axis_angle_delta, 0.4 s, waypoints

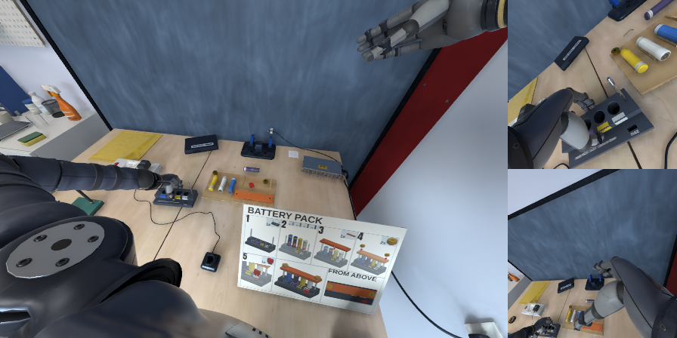R 561 38 610, -16 80 -57, 98 20 0, 96, tips 15 -12 123, 21 106 124, 4 106 125, -13 107 122, -28 104 102. L 372 581 34, -5 -4 -100, -91 -40 6, 44, tips 15 -16 124, 24 -75 126, 6 -75 125, -10 -43 56, -22 -42 51. Base. Head 29 46. Camera 121 39 683, 61 33 -72, 48 -88 0

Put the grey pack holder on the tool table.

right position: 0.0 0.0 0.0
left position: -0.1 0.0 0.0; rotation: -0.16 0.98 0.13 0.1; gripper: 3.1; thumb: 0.0 0.1 0.0; index: 0.0 -0.1 0.0; middle: 0.0 -0.1 0.0; ring: 0.0 0.1 0.0; little: 0.0 0.0 0.0
base: 0.0 0.0 0.0
